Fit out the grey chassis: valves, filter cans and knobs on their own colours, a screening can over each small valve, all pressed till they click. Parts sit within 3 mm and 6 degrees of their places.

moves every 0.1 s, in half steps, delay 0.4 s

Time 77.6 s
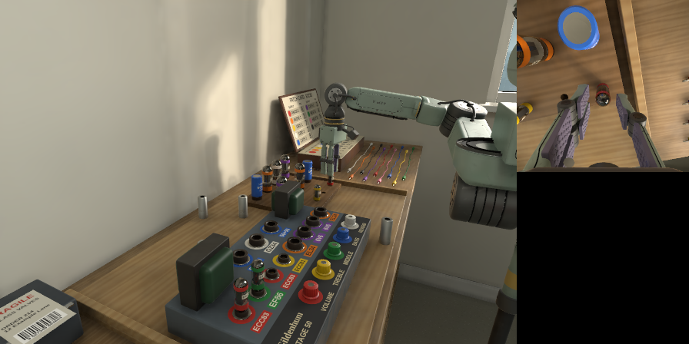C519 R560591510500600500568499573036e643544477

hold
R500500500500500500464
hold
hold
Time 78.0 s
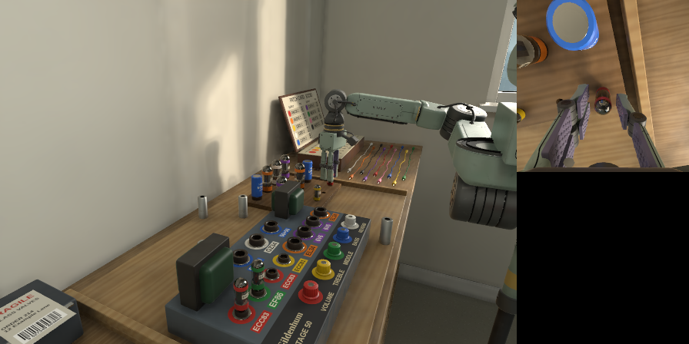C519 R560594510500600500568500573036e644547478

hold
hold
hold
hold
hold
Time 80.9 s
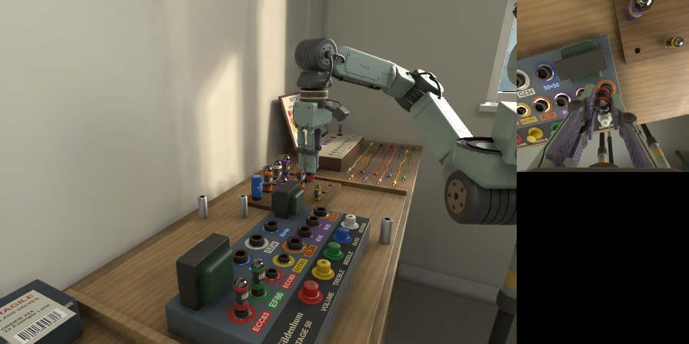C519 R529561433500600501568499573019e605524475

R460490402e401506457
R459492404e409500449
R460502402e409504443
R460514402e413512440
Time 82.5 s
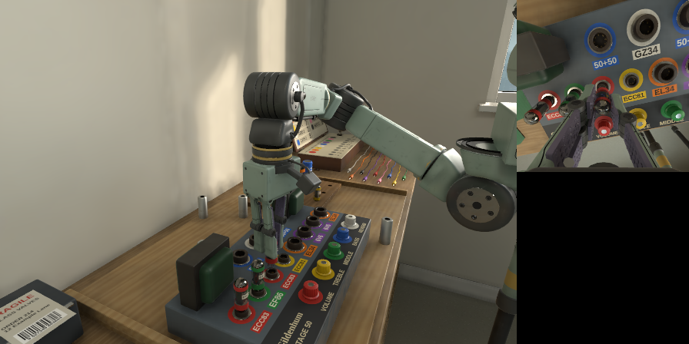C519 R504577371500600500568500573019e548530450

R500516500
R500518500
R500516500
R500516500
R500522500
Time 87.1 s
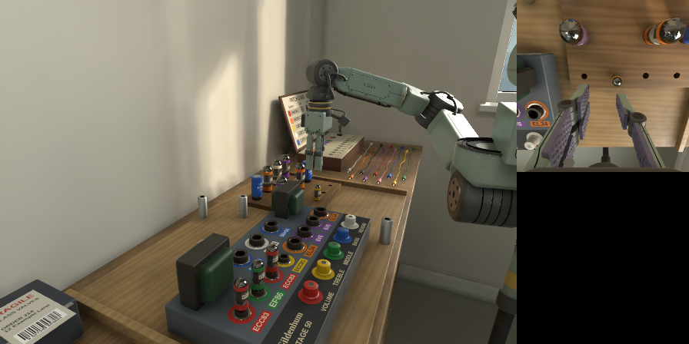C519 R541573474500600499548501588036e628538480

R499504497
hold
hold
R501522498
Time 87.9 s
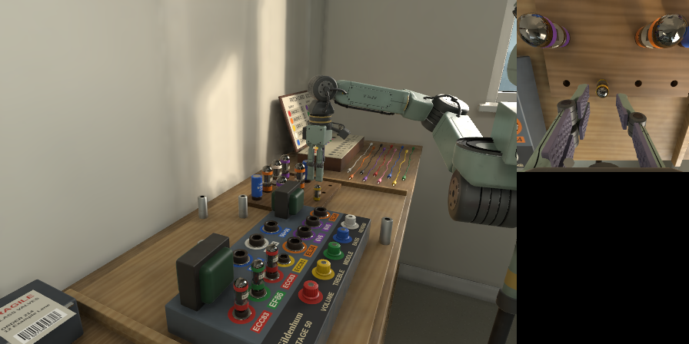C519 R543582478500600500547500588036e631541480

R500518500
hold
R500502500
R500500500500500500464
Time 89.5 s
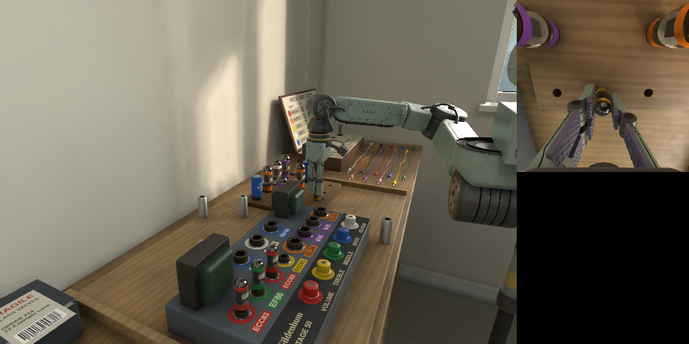C519 R543595478500600500547500588019e632547481

R493404477
R484410456e474444484
R477426433e468444484
R471446416e460454487
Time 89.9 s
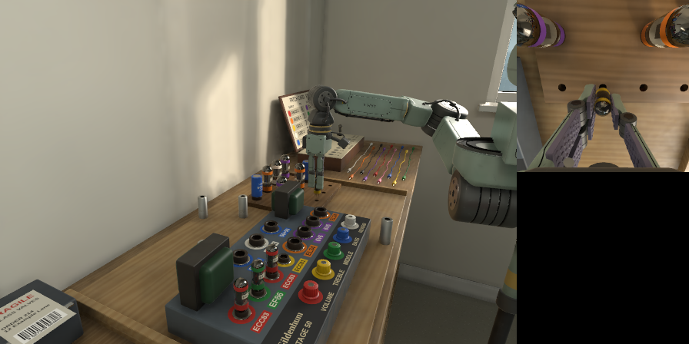C519 R543587478500600500547500588019e632543481

R467464405e455458487
R466478402e453464488
R466486398e440486498
R464492397e429498502
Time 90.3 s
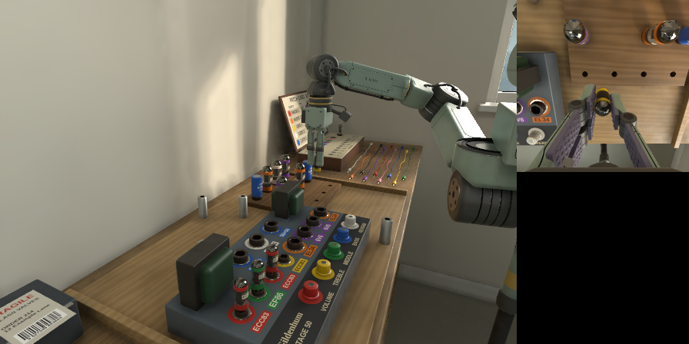C519 R540568469500600501547499588019e626532477

R462496396e424492495
R463494394e415498494
R466494393e412500488
R465496400e407504483
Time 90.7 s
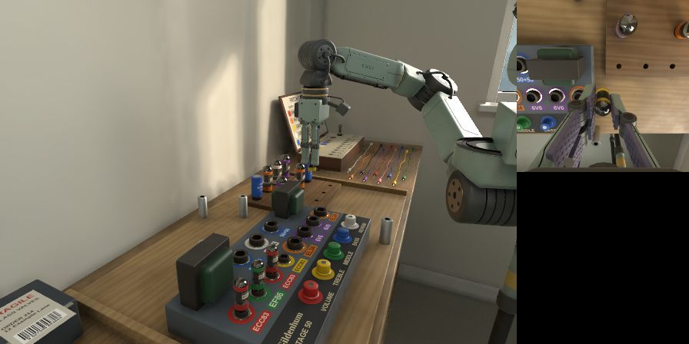C519 R533561447500600501547499588019e615524475

R464496397e404502475
R464498397e403506468
R464506397e406506461
R466516402e404518460
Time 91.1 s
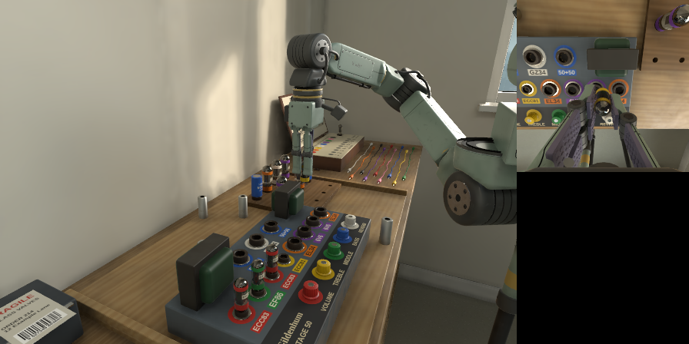C519 R525560424501600501547499588019e596523473

R468532408e415520461
R472548418
R482558446
R492562474
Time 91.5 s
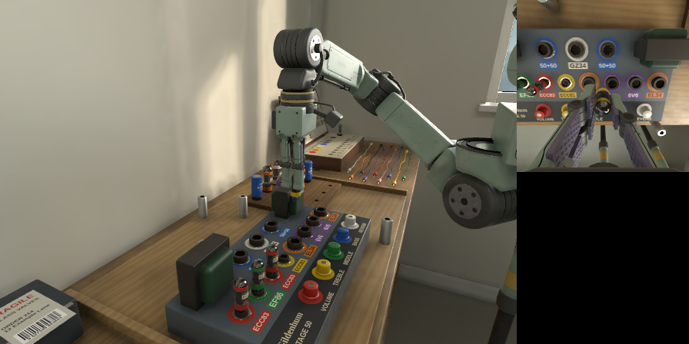C519 R517560401501600501547499588019e574523466

R496548494
R500532500
R500516500
hold
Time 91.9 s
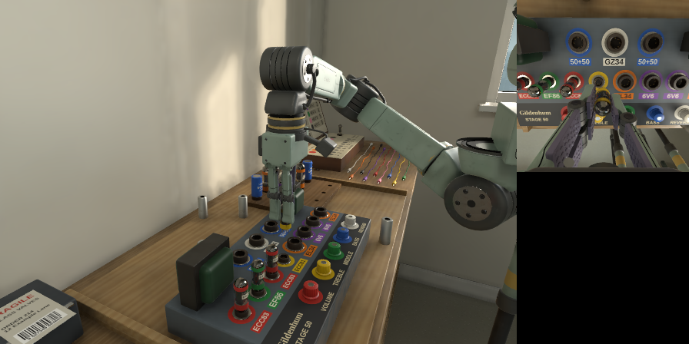C519 R511570384501600501547499588019e558527458

hold
hold
R500504500
R500510500
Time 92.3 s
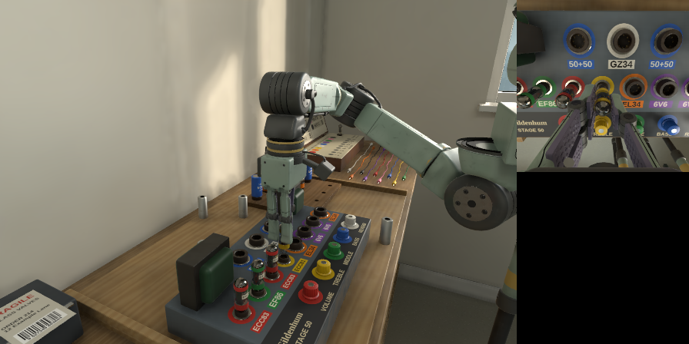C519 R510577383500600500547500588019e557530459

R500514500
R500516500
R500518500
R500518500
R500518500
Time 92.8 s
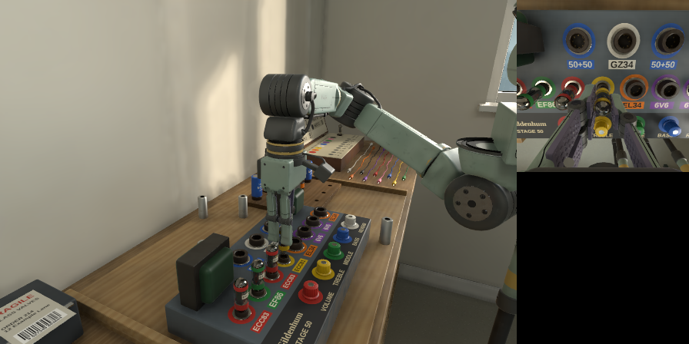C519 R510578383500600500547500588019e557531459

R500524500
R500526500
hold
hold
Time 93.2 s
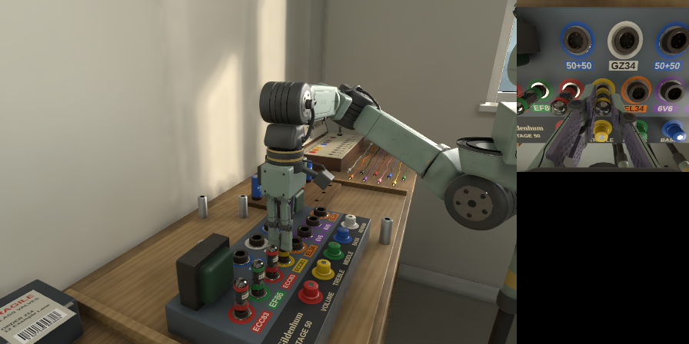C519 R510581383500600500547500588019e557532459

R500512500
R500500500
R500498500
R500498500500500500510
hold
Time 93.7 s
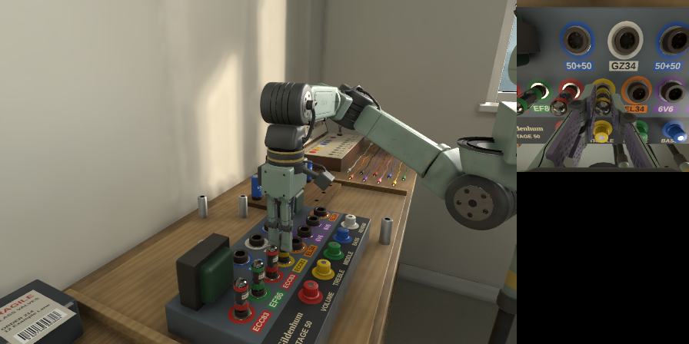C519 R510581383500600500547500588019e557532459

hold
hold
R500498500
R500484500
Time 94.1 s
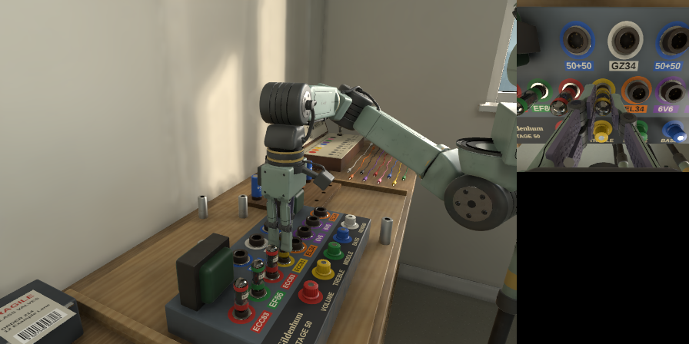C519 R510581383500600500547500588019e557532459

R500466500
R501442503
R502426510500500500519
R506428531500502500500
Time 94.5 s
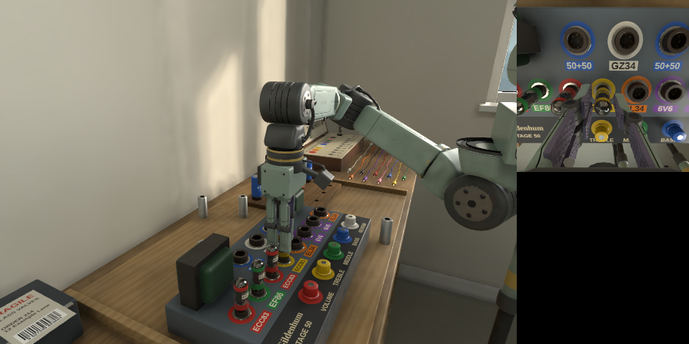C519 R510581383500600500547500588029e557532459

R511444555500504500500
R517466582500508500500e557498540
R523484597500508500500e568510549
R523498602500508500500e569522552
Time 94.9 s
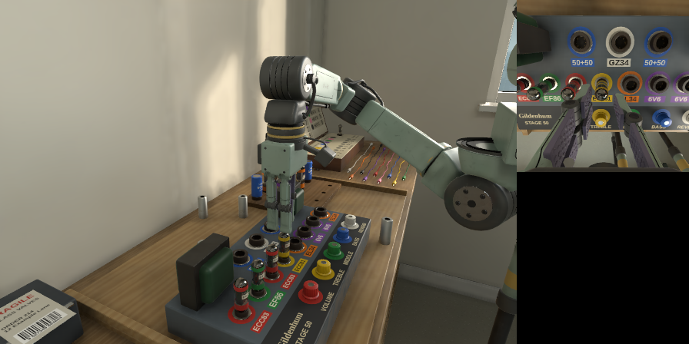C519 R510569384500600500547500588029e558527458

R523506606501508498500
R523508606501508498500
R522508604501510498500e569524537
R522508604503510499500e583500525
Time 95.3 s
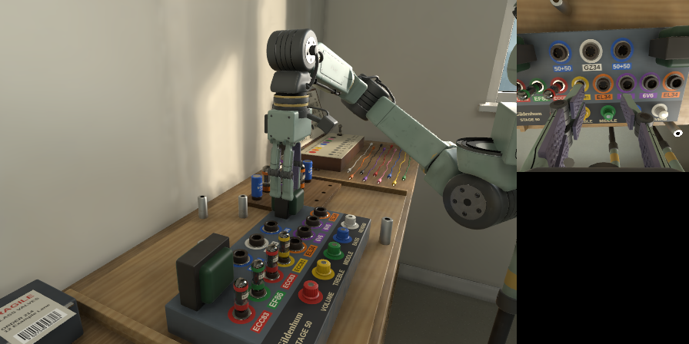C519 R514560400499600500551501586048e570527466

R523508606503508499500e583496519
R523506606500508500500e573508517
R522508605500510500500e575498509
R522508604502510501500e566496505
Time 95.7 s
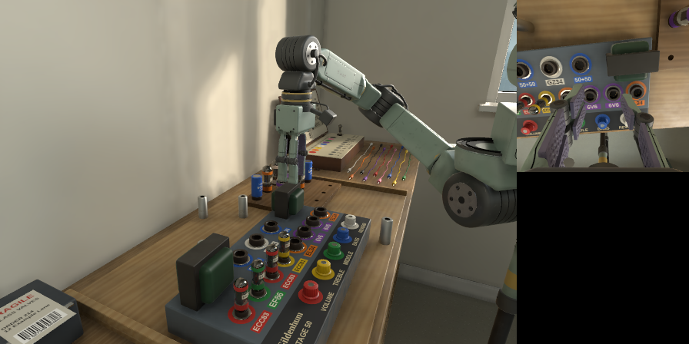C519 R519562423500600499557501582048e586533476

R523506602502508501500e552506505
R522508604501508498500e543512506
R522508604503508499500e545494496
R522506604502508501500e542490494
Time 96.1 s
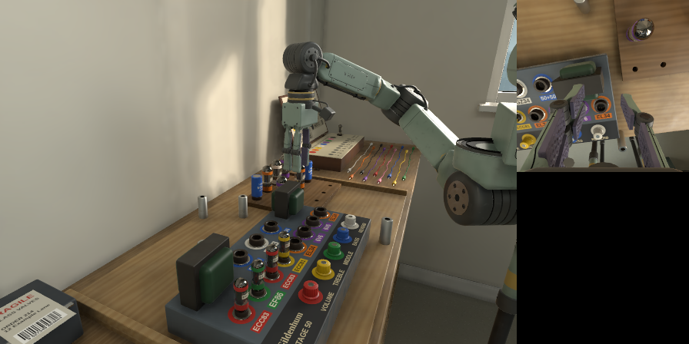C519 R525564447500600499563501578048e603533479

R523506606502510501500e529502499
R521508603502510501500e518512504
R522508605502508501500e514514504
R523508606503508499500
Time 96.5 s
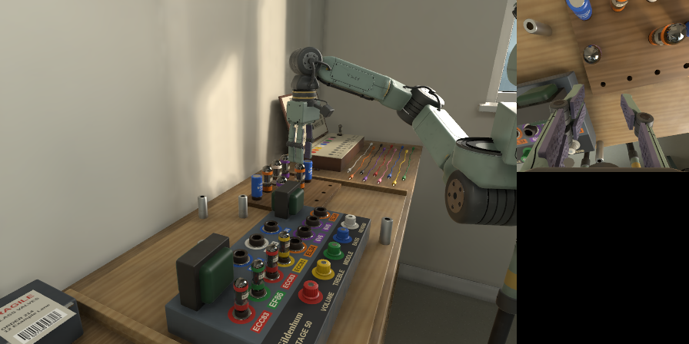C519 R530565470500600499567500574048e614534480

R521510601503508499500
R519516596502508501500
R519522587502508501500
R512532562
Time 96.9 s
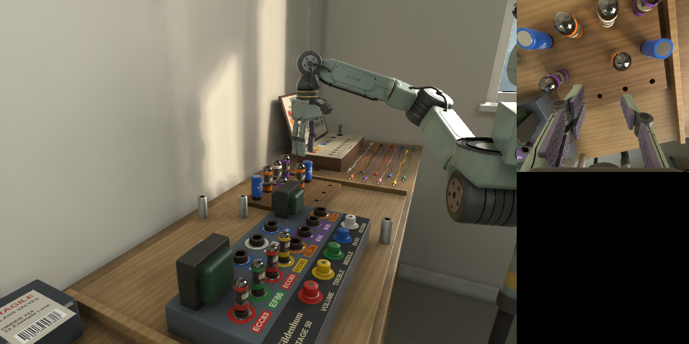C519 R535567493500600499572501569048e619536480

R507538540503502499500
R501536518
R498526504500502500500
R498514499
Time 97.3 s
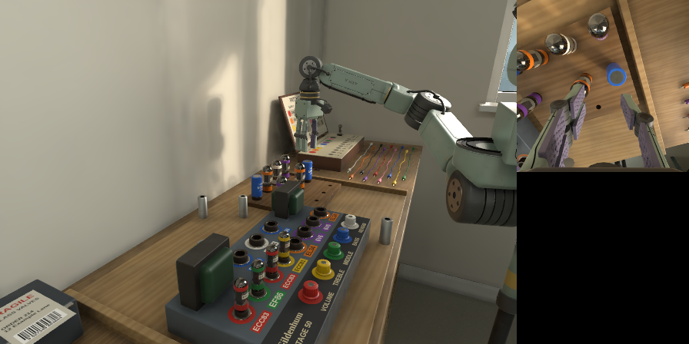C519 R540570515500600499576501564048e619539482

hold
hold
hold
R501522498
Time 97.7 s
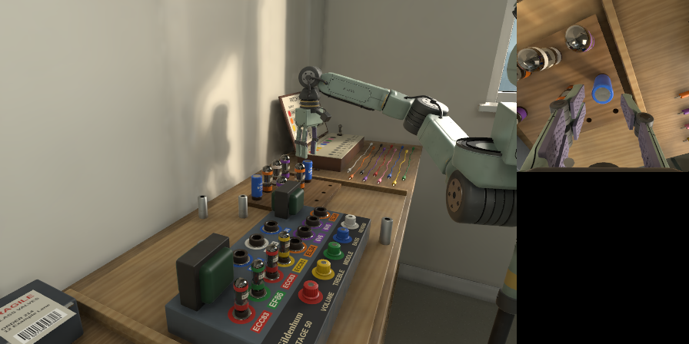C519 R541577520500600500577500563048e619543483

R502546496
R503554499
R500550500
R500536500
